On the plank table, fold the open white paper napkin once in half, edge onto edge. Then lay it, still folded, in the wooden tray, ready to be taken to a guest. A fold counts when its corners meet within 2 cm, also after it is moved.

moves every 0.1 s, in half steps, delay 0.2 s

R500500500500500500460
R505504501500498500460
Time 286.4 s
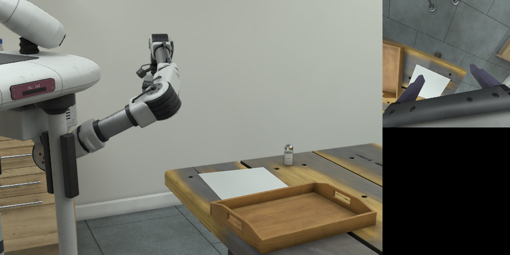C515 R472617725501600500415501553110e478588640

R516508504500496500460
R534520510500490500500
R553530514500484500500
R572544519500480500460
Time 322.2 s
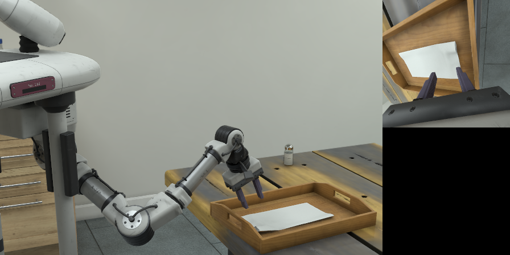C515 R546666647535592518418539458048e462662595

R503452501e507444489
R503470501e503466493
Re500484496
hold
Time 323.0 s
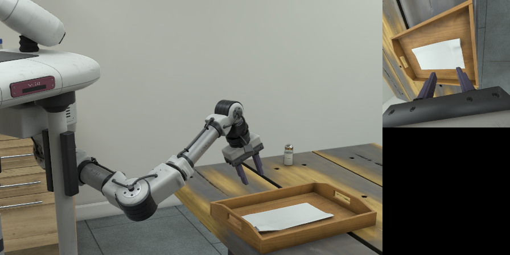C515 R546649647534592518418539458048e464642589

hold
hold
hold
hold
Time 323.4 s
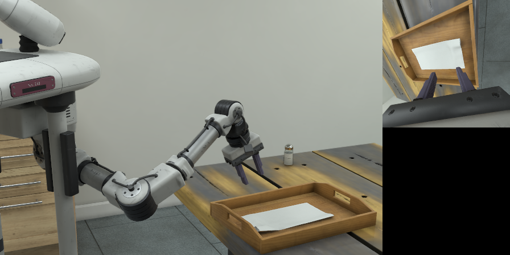C515 R546649647534592518418539458048e464642589

hold
hold
hold
hold
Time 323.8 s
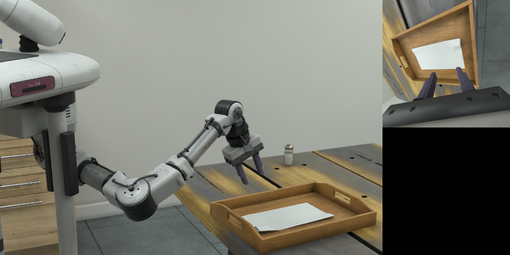C515 R546649647534592518418539458048e464642589

done
